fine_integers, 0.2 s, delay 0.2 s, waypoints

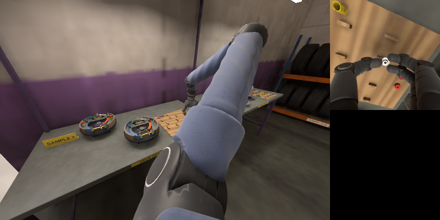R 70 -1017 44, 0 -1 -100, -88 47 0, 11, tips 0 -18 159, 15 15 160, -15 16 160. Base. Head -76 27. Camera 72 -99 577, 22 -86 -46, -97 -24 0
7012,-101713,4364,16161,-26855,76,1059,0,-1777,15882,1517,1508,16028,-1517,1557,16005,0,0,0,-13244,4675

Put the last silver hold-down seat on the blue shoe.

14240,-95150,7678,16173,-26872,28,0,0,-1501,15702,1517,1258,15881,-1517,1308,15857,4,3,7,-13239,4677
